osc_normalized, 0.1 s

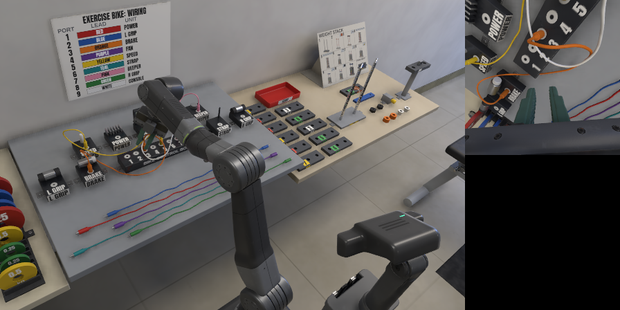R 650 86 133, 14 34 -93, -73 -59 -33, 19. Base. Camera -215 483 974, 54 -50 -68, -60 -79 12

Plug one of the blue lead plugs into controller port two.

[-0.090, 0.097, -0.028, 0.089, 0.088, -0.090, 0.65, 0.000, 0.000, 0.000]
